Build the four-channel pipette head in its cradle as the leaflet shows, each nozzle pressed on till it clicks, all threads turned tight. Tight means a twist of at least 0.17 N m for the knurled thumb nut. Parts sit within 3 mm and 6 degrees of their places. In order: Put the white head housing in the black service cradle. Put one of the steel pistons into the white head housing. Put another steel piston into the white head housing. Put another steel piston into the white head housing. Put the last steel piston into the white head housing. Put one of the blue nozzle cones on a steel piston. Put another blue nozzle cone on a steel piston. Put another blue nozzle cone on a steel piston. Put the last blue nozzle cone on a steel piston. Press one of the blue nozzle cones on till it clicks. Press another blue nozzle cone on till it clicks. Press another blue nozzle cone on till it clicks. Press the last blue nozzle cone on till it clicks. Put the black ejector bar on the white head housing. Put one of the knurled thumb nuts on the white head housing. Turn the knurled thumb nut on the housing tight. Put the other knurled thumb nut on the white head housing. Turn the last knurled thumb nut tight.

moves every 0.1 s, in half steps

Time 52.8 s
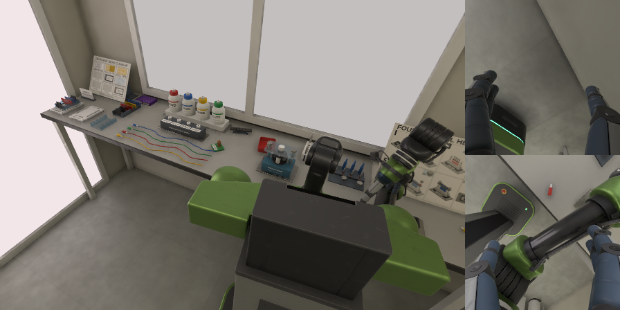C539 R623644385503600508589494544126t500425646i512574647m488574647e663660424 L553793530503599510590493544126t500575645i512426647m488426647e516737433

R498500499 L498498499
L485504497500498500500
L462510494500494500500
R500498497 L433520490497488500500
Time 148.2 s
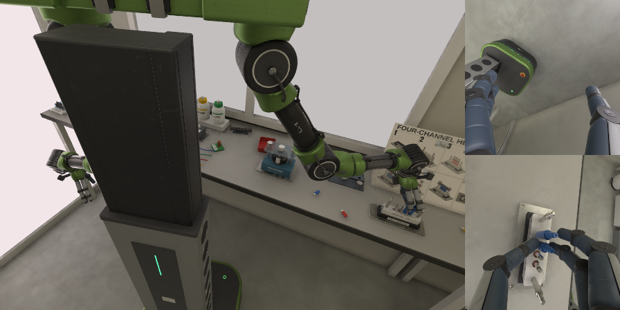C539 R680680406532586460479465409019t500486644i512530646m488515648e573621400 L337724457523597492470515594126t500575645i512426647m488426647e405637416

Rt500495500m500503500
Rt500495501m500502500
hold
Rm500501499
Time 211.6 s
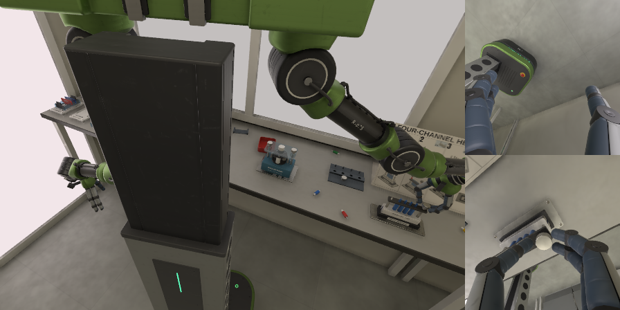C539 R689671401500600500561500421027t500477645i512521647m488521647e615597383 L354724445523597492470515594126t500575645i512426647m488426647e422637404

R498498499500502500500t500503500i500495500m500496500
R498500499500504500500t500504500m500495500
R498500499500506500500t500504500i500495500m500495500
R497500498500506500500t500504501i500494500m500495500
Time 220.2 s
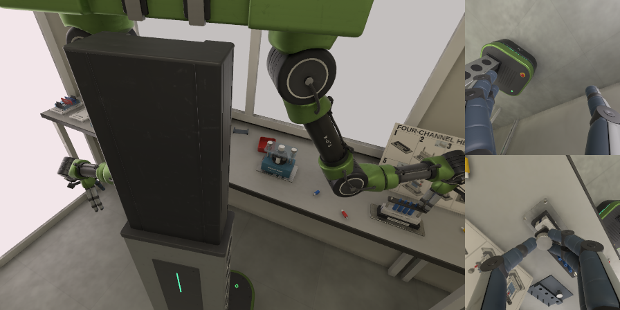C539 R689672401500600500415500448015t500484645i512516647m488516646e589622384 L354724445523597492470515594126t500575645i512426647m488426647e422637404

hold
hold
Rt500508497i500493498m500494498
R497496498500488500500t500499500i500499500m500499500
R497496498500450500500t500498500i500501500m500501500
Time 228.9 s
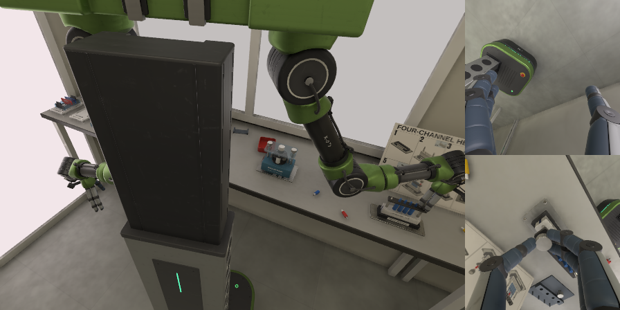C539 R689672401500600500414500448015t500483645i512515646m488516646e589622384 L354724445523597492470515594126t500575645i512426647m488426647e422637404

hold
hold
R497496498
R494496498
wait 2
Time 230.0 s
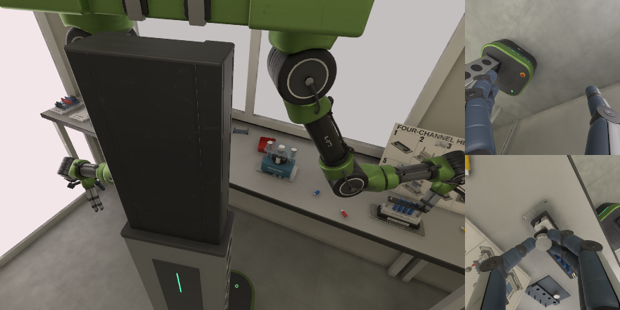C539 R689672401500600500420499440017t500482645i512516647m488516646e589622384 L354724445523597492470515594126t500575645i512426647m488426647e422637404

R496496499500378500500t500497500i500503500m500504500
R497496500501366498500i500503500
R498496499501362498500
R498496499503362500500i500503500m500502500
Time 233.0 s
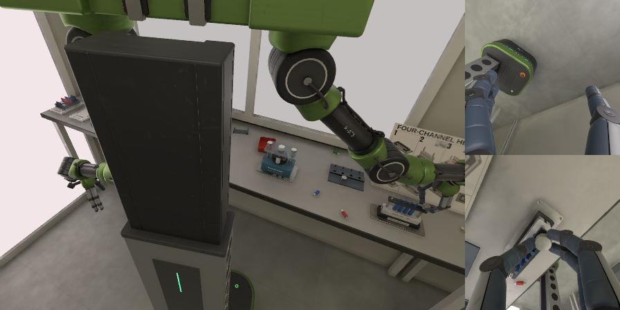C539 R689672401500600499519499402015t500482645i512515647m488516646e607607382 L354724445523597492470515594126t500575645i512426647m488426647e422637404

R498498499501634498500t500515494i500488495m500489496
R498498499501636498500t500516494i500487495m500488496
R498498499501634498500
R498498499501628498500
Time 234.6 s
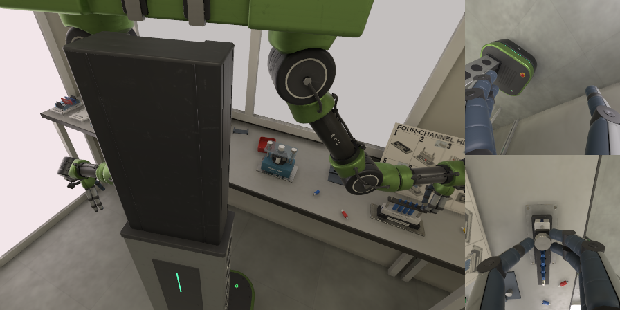C539 R689672401500600499473499404023t500478646i512519647m488519647e596617382 L354724445523597492470515594126t500575645i512426647m488426647e422637404

R498496499503362500500i500503500m500503500
R497496500502364501500
R496494499502372501500
R496494499502410501500
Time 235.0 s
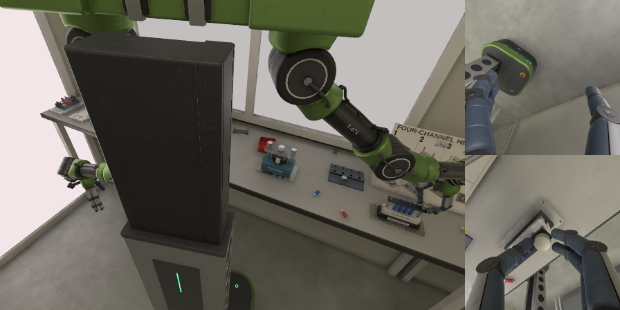C539 R689672401500600499551499414026t500478646i512521647m488521647e611602382 L354724445523597492470515594126t500575645i512426647m488426647e422637404

R496496499502452501500
hold
hold
hold
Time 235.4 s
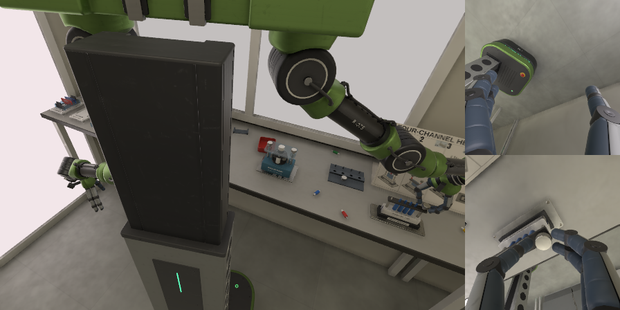C539 R689672401500600500561500421026t500478646i512521647m488521647e615596383 L354724445523597492470515594126t500575645i512426647m488426647e422637404

R498498499500504500500t500504500i500494499m500496500
R498498499500506500500t500505500m500495500
R498498499500506500500t500505500i500494500m500495500
R497498498500506500500t500505500i500495500m500495500
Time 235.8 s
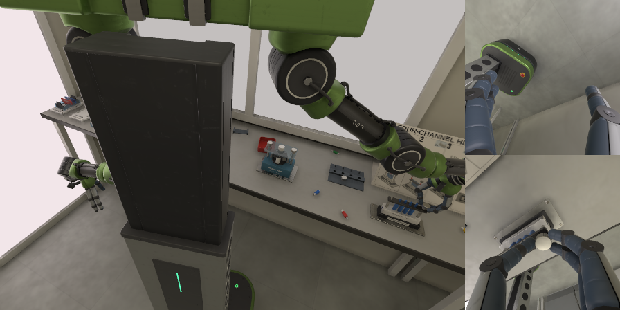C539 R689672401500600500559500419019t500481646i512517647m488517647e615596383 L354724445523597492470515594126t500575645i512426647m488426647e422637404

R497498498500506500500t500500499i500500499m500495500
R497500498501512498500t500504499i500497499m500497499
R498500499501548498500t500510496i500492497m500494497
R500500500498590499500t500516494i500488496m500490496
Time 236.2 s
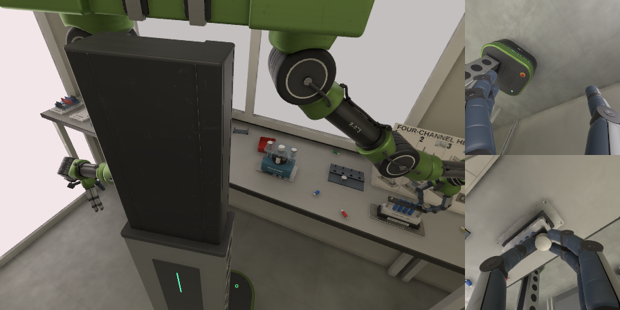C539 R689672401500600500545500411016t500482645i512515646m488516646e613599382 L354724445523597492470515594126t500575645i512426647m488426647e422637404

R498498499500622500500t500517492i500487495m500488495
R498498499500632500500t500517493
R500498497501634498500t500516494
R500498500501634498500
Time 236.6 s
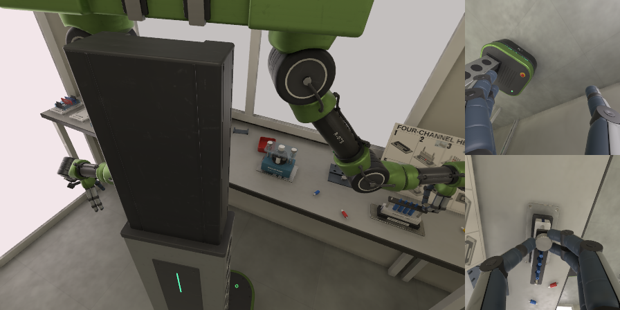C539 R689672401499600499468499405015t500483645i512515646m488516646e599614382 L354724445523597492470515594126t500575645i512426647m488426647e422637404

R498498499501634498500
R500498500501626498500
R500498500501588498500
R500496500501546498500
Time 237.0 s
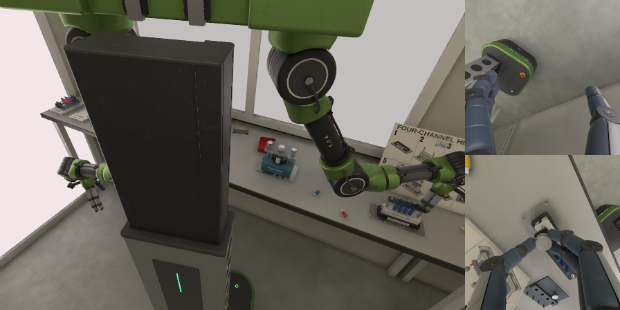C539 R689672401500600500416500445015t500483645i512515646m488515646e589622384 L354724445523597492470515594126t500575645i512426647m488426647e422637404

hold
hold
hold
R498496499498498499500t500512496i500490497m500491497
R497496498498488499500t500504499i500497499m500497499
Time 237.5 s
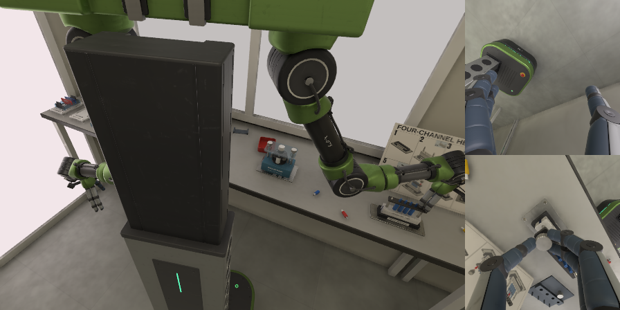C539 R689672401500600500415500448015t500483645i512515646m488516646e589622384 L354724445523597492470515594126t500575645i512426647m488426647e422637404

R497496498500450500500t500499500i500501500m500501500
R497496498500408500500t500498500i500502500m500502500
R497498498502376501500t500497500i500503500m500503500
R497498500502366501500t500497500i500503500m500504500
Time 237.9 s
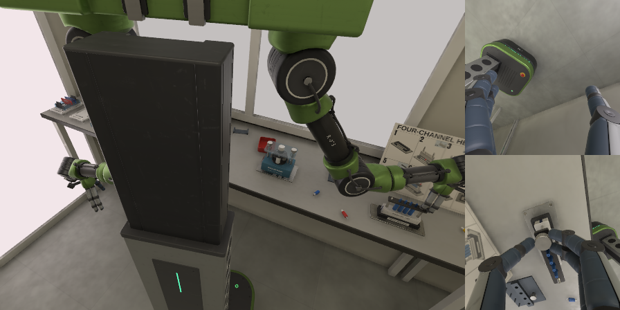C539 R689672401500600499445499416021t500480646i512518647m488518647e593619382 L354724445523597492470515594126t500575645i512426647m488426647e422637404

R497498500503364500500
R497496500503364500500
R496496499503362500500i500502500
R496494499502370501500m500501500
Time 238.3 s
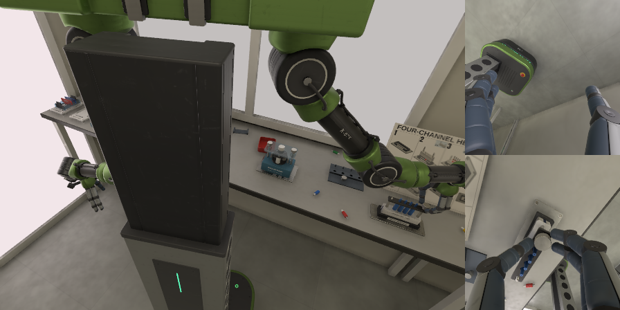C539 R689672401500600499524499403025t500478646i512520647m488521647e607606382 L354724445523597492470515594126t500575645i512426647m488426647e422637404

R496496499502408501500
hold
R496498499
hold
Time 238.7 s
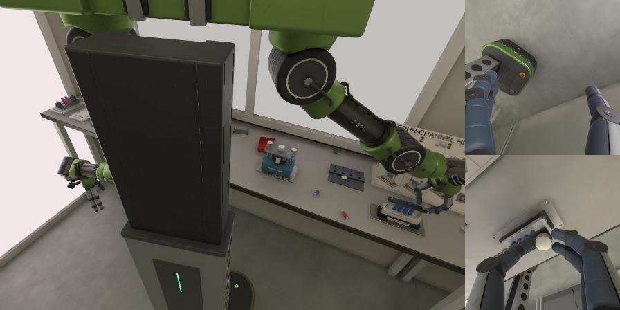C539 R689672401500600500561500420026t500478646i512521647m488521647e615596383 L354724445523597492470515594126t500575645i512426647m488426647e422637404

hold
hold
hold
R500498497500502500500t500505500i500494500m500495500
R500498497500504500500
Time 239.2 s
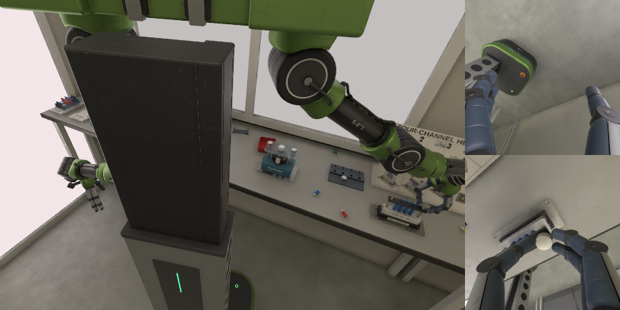C539 R689672401500600500560500420025t500479646i512521647m488521647e615596383 L354724445523597492470515594126t500575645i512426647m488426647e422637404

Rt500505500i500494500m500495500
R498498499500506500500t500501500i500494500m500495500
R498498499500506500500i500499500m500495500
R498498499500514500500t500505498i500496498m500497499
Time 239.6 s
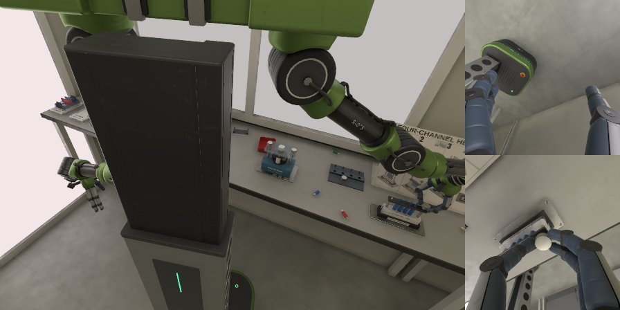C539 R689672401500600500558500418018t500481646i512516648m488516647e615596383 L354724445523597492470515594126t500575645i512426647m488426647e422637404

R498500499498548499500t500512495i500492496m500494497
R498500499498590499500t500517493i500488495m500489495
R498498499500620497500t500518493i500488495m500488495
R498496499501632498500
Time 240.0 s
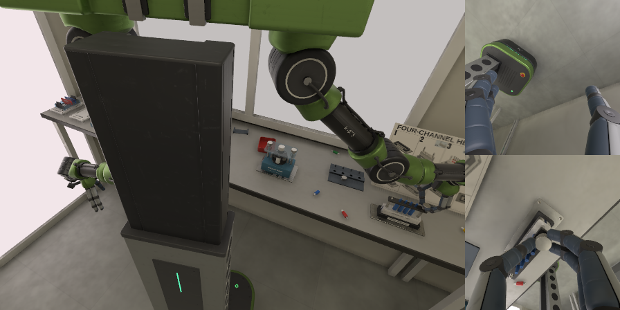C539 R689672401500600499518499402015t500483645i512515646m488515646e607607382 L354724445523597492470515594126t500575645i512426647m488426647e422637404

R500498497501634498500t500516494
R500498497501634498500
R500498497501634498500
R500498500501628498500
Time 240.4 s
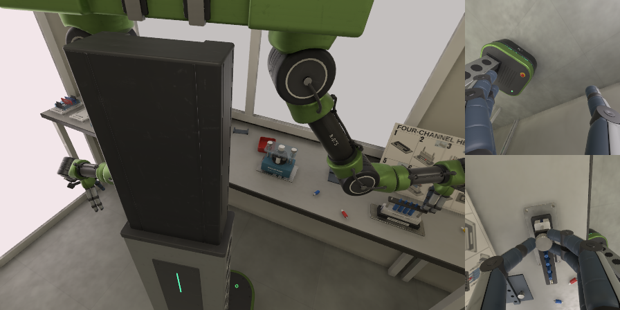C539 R689672400499600499441499419015t500483645i512515646m488516646e593619383 L354724445523597492470515594126t500575645i512426647m488426647e422637404

R500496500501590498500
hold
hold
hold
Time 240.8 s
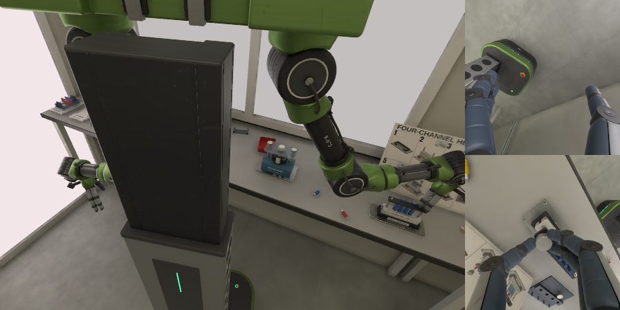C539 R690672401499600500415500448015t500483645i512515646m488516646e589622384 L354724445523597492470515594126t500575645i512426647m488426647e422637404

hold
R498496499501498498500t500508497i500494498m500494498
R498496499501488498500t500499500i500499500m500499500
R497496498500450500500t500498500i500501500m500501500
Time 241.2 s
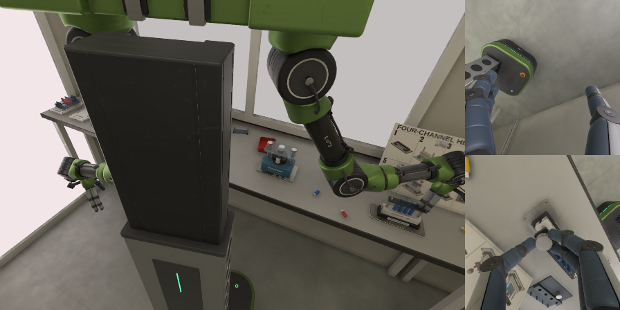C539 R689672401500600500417500444018t500482645i512516647m488517647e589622384 L354724445523597492470515594126t500575645i512426647m488426647e422637404

R497496498500408500500t500497500i500502500m500502500
R497496498500378500500t500497500i500504500m500504500
R497498500500366500500
R497498500500364500500
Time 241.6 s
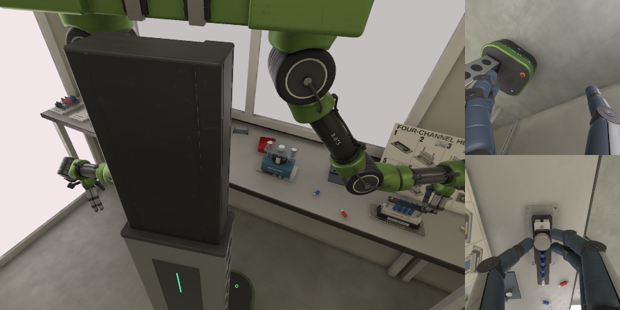C539 R689672401500600499473499404024t500478645i512520647m488520647e596616382 L354724445523597492470515594126t500575645i512426647m488426647e422637404

R497498500502362501500i500502500m500502500
R496496499502364501500
R496496499502370501500
R496494499502410501500t500499500
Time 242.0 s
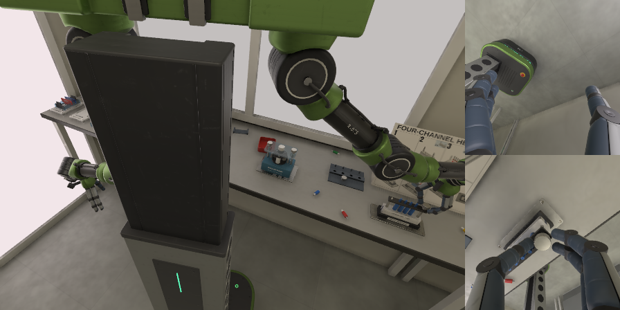C539 R689672401501600499551499414026t500478645i512521647m488521647e611602382 L354724445523597492470515594126t500575645i512426647m488426647e422637404

R496494499502454501500
R496496499502486501500
hold
hold
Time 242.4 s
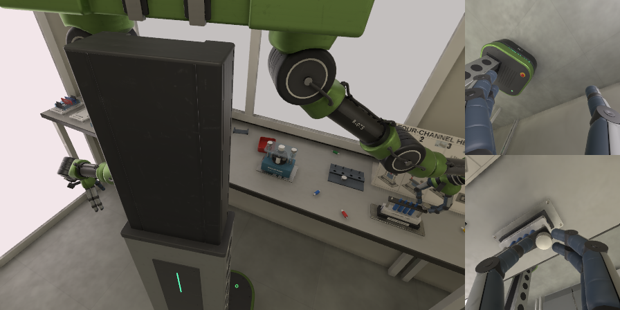C539 R689672401500600500561500421027t500477645i512521647m488521647e615596383 L354724445523597492470515594126t500575645i512426647m488426647e422637404

hold
R500500497500504500500t500504500i500495500m500495500
Rt500505500i500494500
R500498497500506500500i500494500m500495500
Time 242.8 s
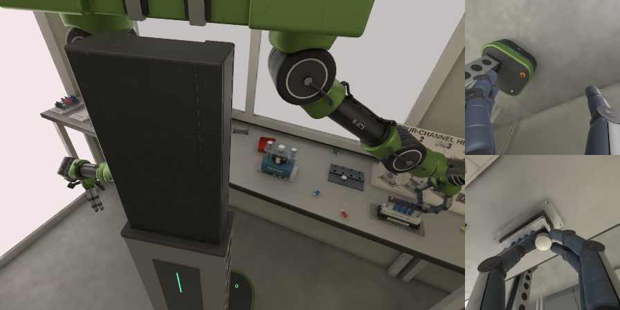C539 R689672401500600500560500420020t500481645i512517647m488518647e616596383 L354724445523597492470515594126t500575645i512426647m488426647e422637404

R498498499501506498500t500505500i500494500m500494500
R498498499501506498500t500499500i500499500m500494500
R497498498500512500500t500502499i500497499m500499499
R498500499500548500500t500508497i500493497m500495497
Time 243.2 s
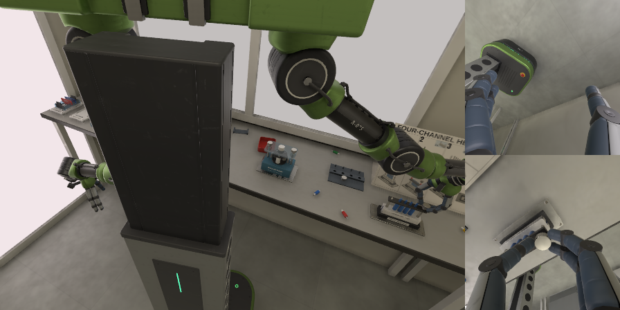C539 R689672401500600500555500416018t500480646i512516647m488516647e615597383 L354724445523597492470515594126t500575645i512426647m488426647e422637404

R500500500498590499500t500514495i500489496m500491496
R498498499498622499500t500518493i500487495m500488495
R498498499501632498500
R498498499501634498500
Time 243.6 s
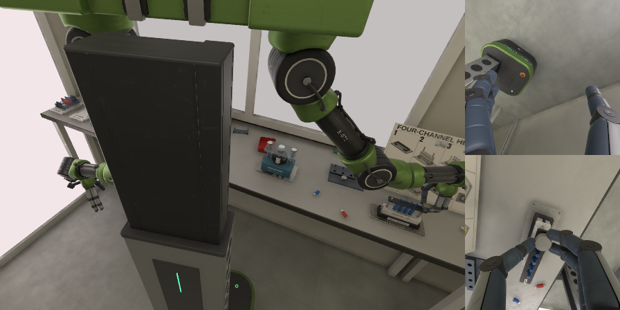C539 R689672401500600499498499400015t500482645i512514647m488515646e603611381 L354724445523597492470515594126t500575645i512426647m488426647e422637404

R500498500501634498500t500516494
R498498499501634498500
R501496498501628498500
R501496498501590498500
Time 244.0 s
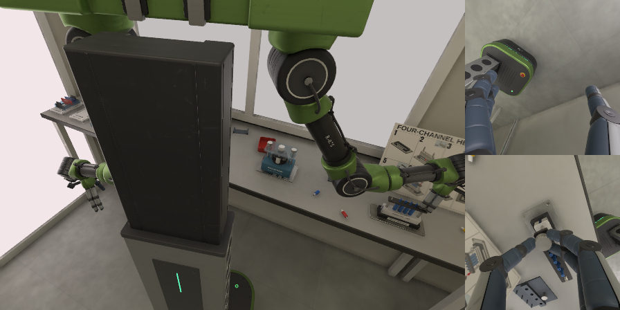C539 R689672400499600500421499439015t500483645i512515647m488515646e591621383 L354724445523597492470515594126t500575645i512426647m488426647e422637404

hold
hold
hold
hold
R498496499501498498500t500508497i500493498m500493498
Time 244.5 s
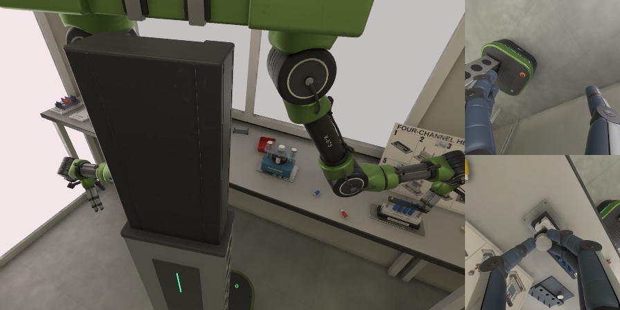C539 R690672401500600500415500448015t500483645i512515647m488516646e589622384 L354724445523597492470515594126t500575645i512426647m488426647e422637404

R497496498500488500500t500499500i500499500m500499500
R497496498500450500500t500498500i500501500m500501500
R497496498500406500500t500498500i500503500m500503500
R498498499500376500500t500497500i500504500m500504500
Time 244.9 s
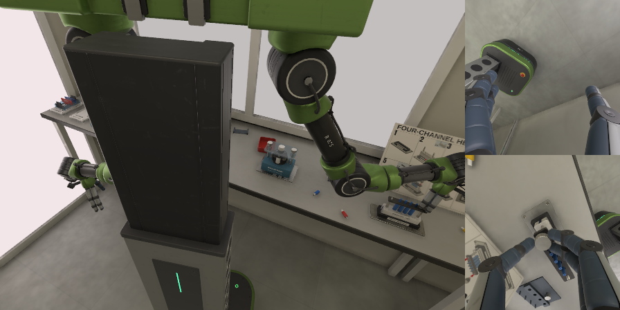C539 R689672400500600499430499429020t500480645i512517647m488517647e591620383 L354724445523597492470515594126t500575645i512426647m488426647e422637404

R497498500502366501500m500504500
R497498500502364501500
R497496500503362500500i500503500
R497496500503362500500i500502499m500501500
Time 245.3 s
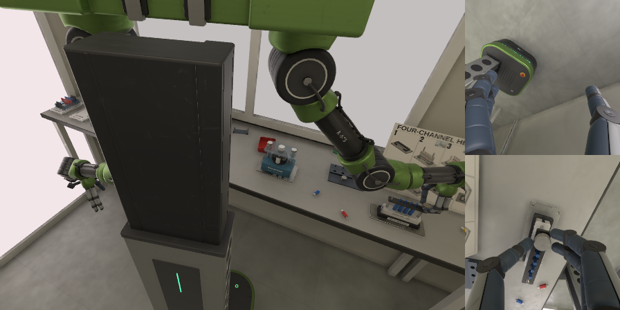C539 R689672400500600499504499400025t500478645i512520647m488521647e604610381 L354724445523597492470515594126t500575645i512426647m488426647e422637404

R496496499502370501500
R494494501502410501500
R494494501502454501500
hold
